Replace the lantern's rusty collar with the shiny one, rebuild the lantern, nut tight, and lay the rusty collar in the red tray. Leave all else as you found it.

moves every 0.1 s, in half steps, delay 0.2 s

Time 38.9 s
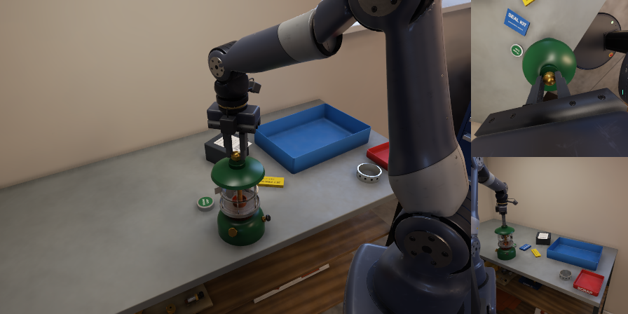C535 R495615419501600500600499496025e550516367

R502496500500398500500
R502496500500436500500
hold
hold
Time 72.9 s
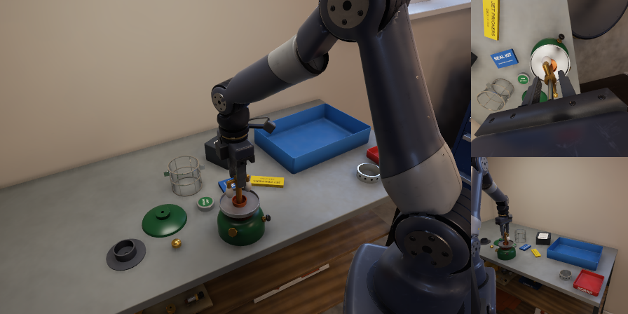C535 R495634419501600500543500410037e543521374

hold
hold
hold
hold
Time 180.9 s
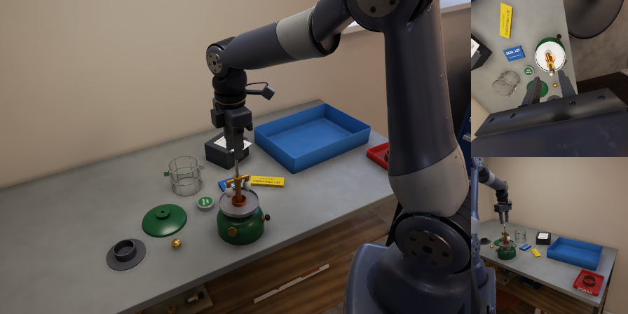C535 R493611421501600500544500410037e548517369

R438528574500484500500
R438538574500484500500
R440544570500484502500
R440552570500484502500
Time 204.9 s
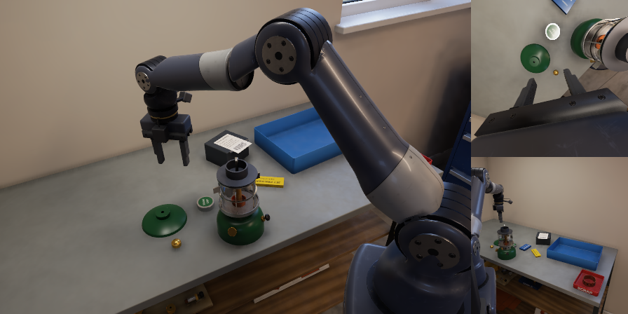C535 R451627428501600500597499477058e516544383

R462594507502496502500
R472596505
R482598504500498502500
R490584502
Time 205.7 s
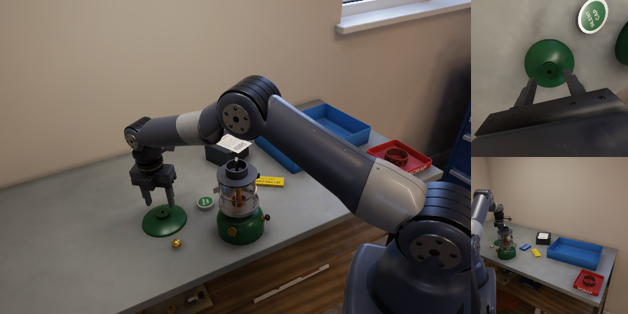C535 R439663430501600500598499481058e503568389

hold
hold
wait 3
R502514500
R502528500
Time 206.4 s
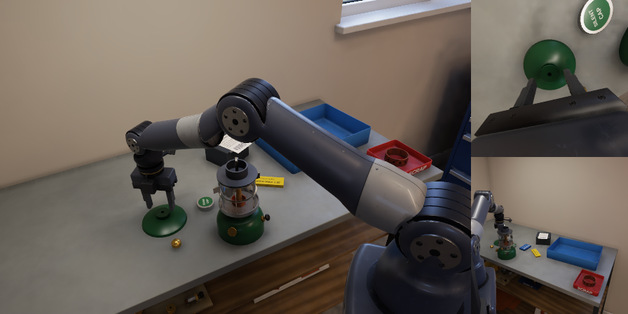C535 R439664430500600500598500481058e503568389

R502528500
R502518500500500500476
R502508500
R502502500
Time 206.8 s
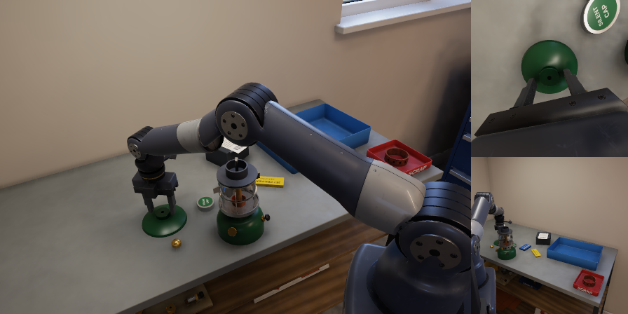C535 R439669430501600500598499481058e502571390

hold
hold
hold
hold
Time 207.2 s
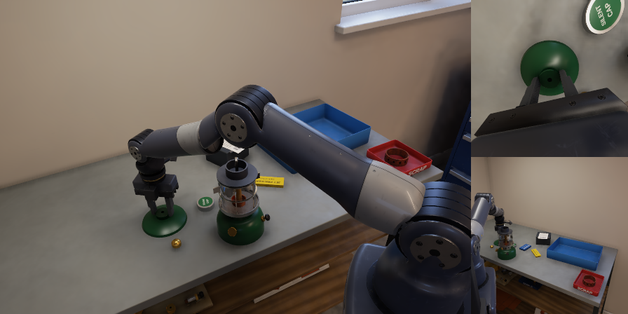C535 R439670430501600500598499481042e502572390

R502486498
R502468498
R502440500
R506418498
R512402498
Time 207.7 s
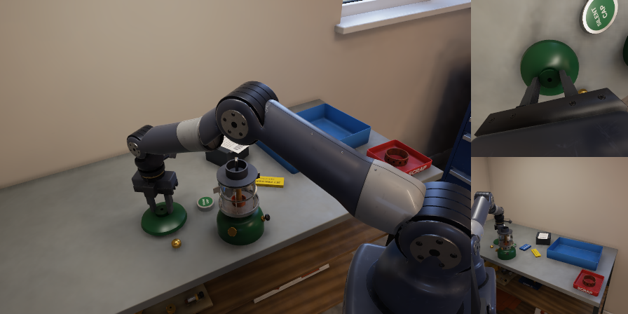C535 R439662430501600500598499481042e503568389

R518398496500498500500
R526400495
R532400493500498500500
R540402491
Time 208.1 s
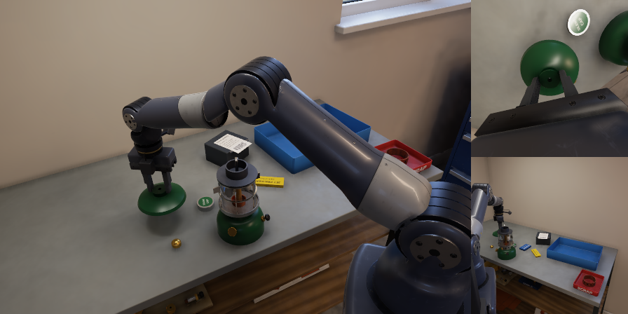C535 R443640429500600500598500482042e509554386

R548408489500498500500
R558414487500496500500
R566418484500494498500
R574428484
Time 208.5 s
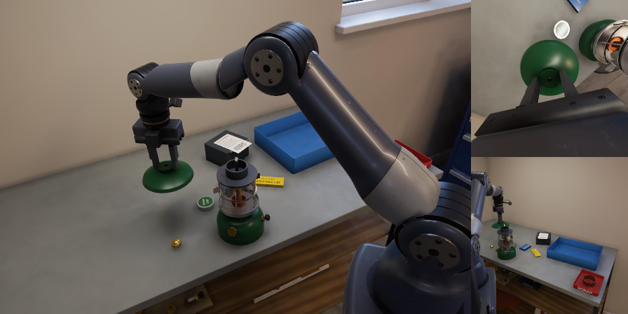C535 R452622427500600501599500484042e520539381

R582434484500496500500
R586444482500494500500
R592450480498494500500
R594460480498494500500
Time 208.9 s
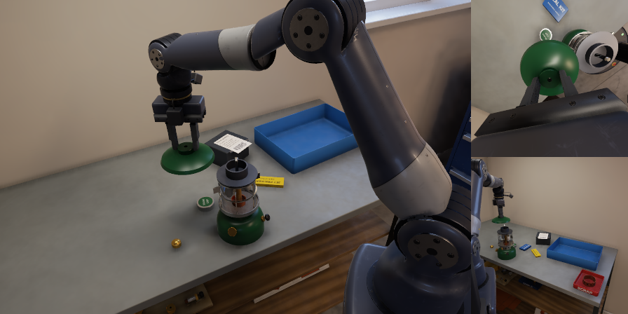C535 R469608424500600501599500487042e534525374

R594470482500494498500
R586488482500494498500
R570510484
R544534491500498500500
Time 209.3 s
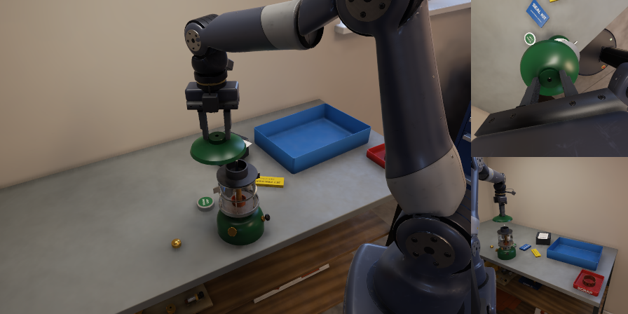C535 R488602420500600500600500492042e549516366

R520548498
R506548500
R500536500
R500520500
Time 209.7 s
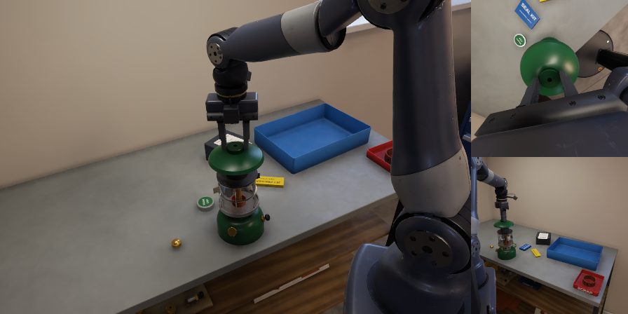C535 R495611419500600500600500493042e551516366

hold
hold
hold
hold
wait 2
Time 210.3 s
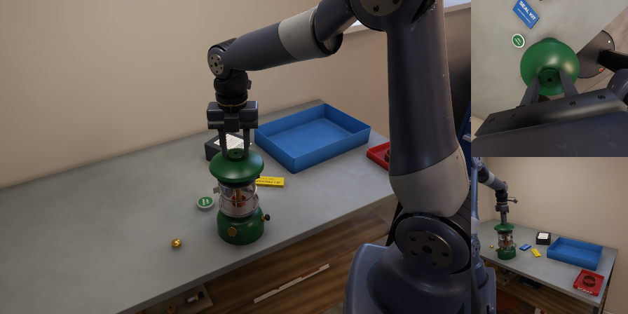C535 R494614419500600500600500493042e550516367

hold
R500502502
R500506502
R502508502
R502510500
R502508498
R500506500
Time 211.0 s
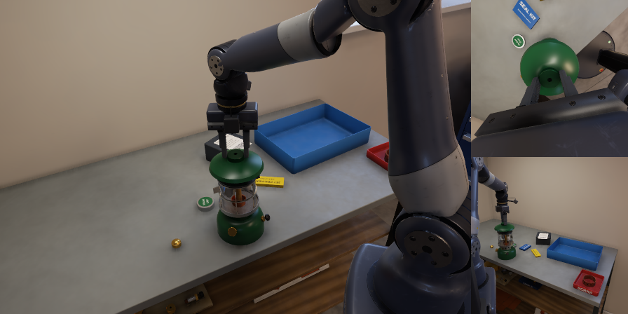C535 R494615419500600500600500493042e550517368

R500504502
R500502500
R500502496
hold
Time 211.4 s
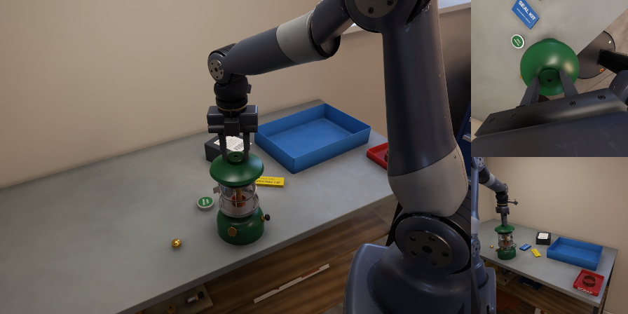C535 R494616419501600500600500493042e549517368

R502500498
R502498502
R502500504
R498502502
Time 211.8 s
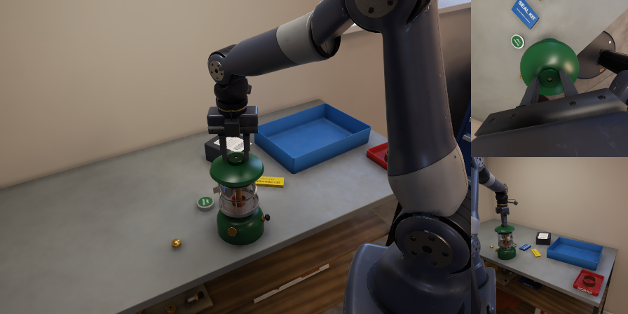C535 R495617419500600501600500493042e549517368

R496504496
R498506496
R500508498
hold
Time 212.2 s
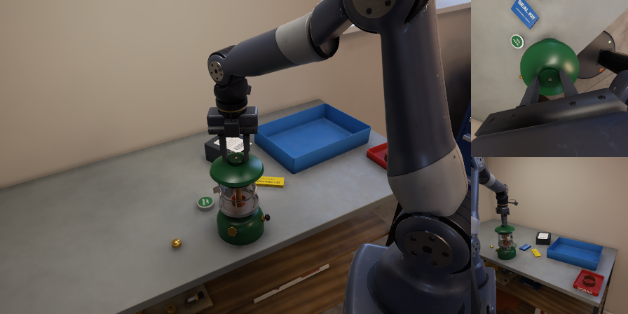C535 R494618419501600500600499493042e549517368

R500502500
hold
hold
hold
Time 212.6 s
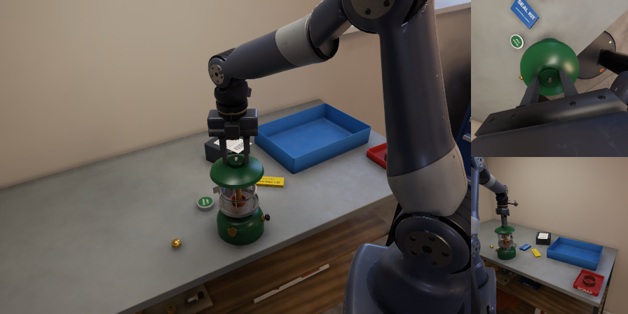C535 R494619419501600500600500493042e548517369

R502500498
R502502500
R502502500
hold
hold
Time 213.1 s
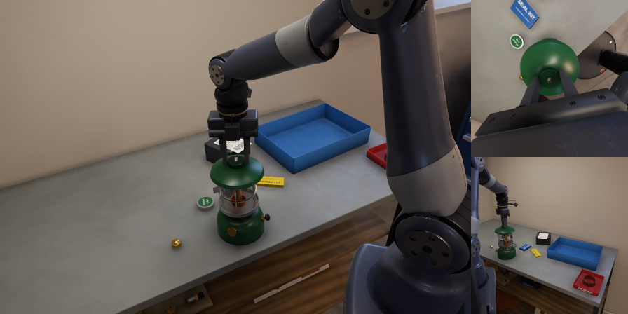C535 R495620419500600500600500493042e548517369

R500500500500500500517
hold
hold
hold
R502496498
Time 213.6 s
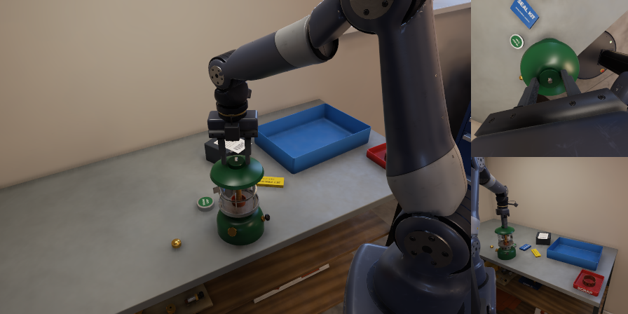C535 R494620419500600500600500493059e548518369

R502482498
R500464498
R494448498500498500500
R486444494500496500484
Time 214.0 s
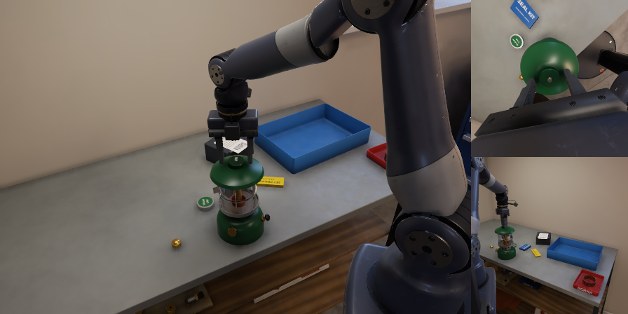C535 R494616419500600500600500493059e549517368

R466464487500490500500
R446492481500486500500
R423508476500482500500
R411514472500478500500
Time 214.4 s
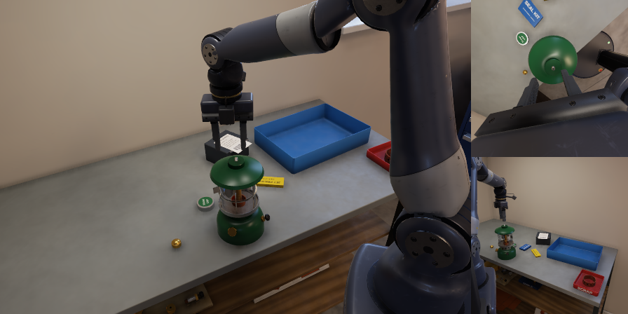C535 R489608417500600500600500498043e548517366

R407520470500476500500
R409526470500478500500
R413540472500478502500
R423556476500480502500
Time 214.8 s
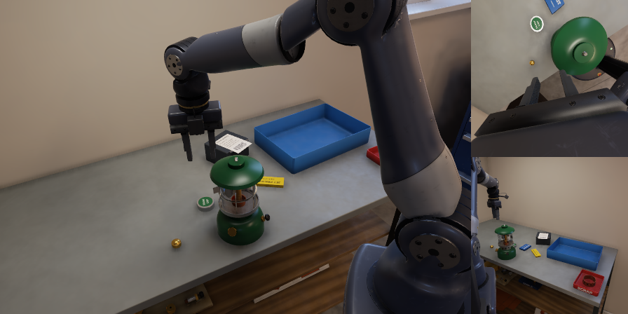C535 R467613410501600501599499516043e535523368

R442572481500486502500
R458586485500490500500
R474594491500494502500
R484598496500496502500
